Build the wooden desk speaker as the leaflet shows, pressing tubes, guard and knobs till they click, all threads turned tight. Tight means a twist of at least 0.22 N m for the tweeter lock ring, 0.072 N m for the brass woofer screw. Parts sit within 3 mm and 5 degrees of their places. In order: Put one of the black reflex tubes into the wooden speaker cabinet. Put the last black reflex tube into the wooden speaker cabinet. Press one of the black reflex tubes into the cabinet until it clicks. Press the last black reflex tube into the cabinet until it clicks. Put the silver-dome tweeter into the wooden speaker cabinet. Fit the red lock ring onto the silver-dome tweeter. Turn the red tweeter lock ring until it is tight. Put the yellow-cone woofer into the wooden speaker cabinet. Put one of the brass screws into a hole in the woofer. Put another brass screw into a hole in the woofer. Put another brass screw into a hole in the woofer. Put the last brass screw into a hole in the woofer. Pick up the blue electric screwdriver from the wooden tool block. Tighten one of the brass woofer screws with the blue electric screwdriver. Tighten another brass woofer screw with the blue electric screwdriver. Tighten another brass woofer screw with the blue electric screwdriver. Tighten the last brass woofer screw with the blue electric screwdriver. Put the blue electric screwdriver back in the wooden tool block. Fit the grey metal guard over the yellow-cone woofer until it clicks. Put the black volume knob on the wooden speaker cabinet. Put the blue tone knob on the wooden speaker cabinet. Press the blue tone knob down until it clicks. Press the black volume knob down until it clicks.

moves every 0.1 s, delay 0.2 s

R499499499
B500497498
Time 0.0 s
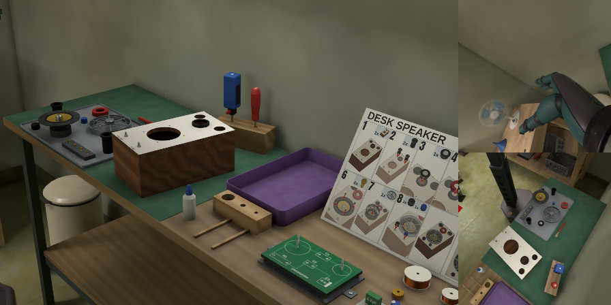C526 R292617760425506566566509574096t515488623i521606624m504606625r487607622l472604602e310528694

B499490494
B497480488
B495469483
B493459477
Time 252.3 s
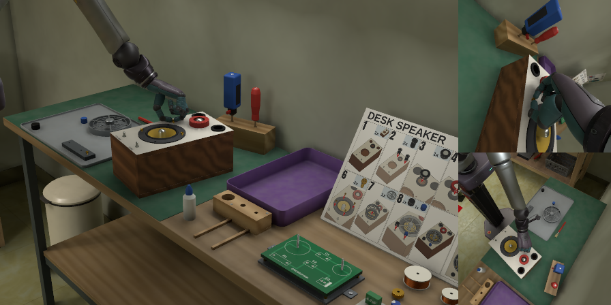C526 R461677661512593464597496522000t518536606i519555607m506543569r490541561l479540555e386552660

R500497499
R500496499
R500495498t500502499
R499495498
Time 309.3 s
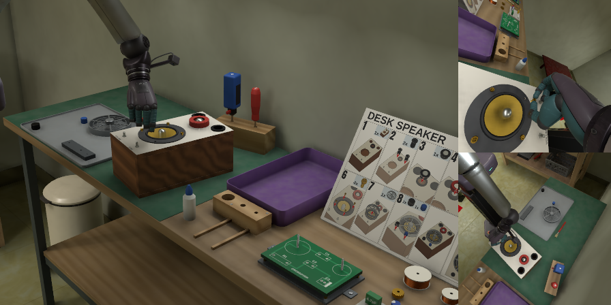C526 R449670628500600496526496404000t518534606i519555608m506544572r490541564l479539558e400544630

hold
hold
hold
hold
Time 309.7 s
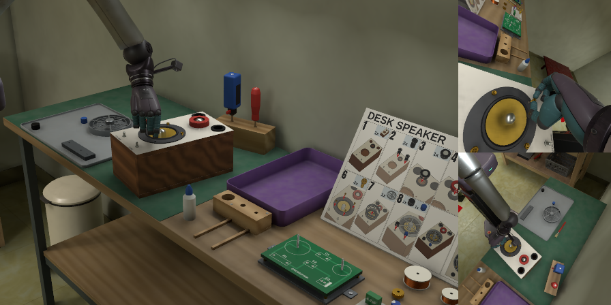C526 R450673627501600496527496404000t518534606i519555608m506544572r490541564l479539558e402547630

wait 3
R499499500
hold
hold
R499502499
R500505498
R500505498
hold
hold
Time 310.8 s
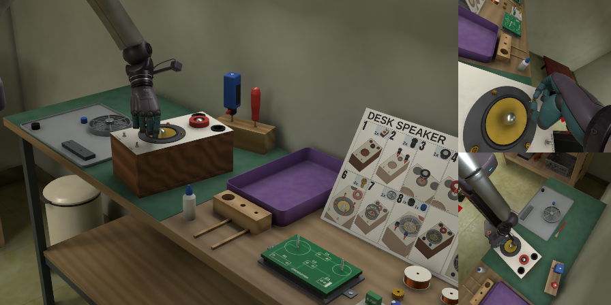C526 R450673627501600496527496404000t518534606i519555608m506544572r490541564l479539558e402547630

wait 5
R500500499
hold
hold
R499501499
hold
R499502499
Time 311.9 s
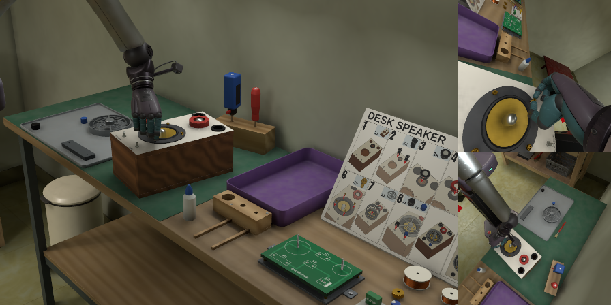C526 R451674627501600496527496404000t518534606i519555608m506544572r490541564l479539558e403548630

R499502499
hold
hold
hold
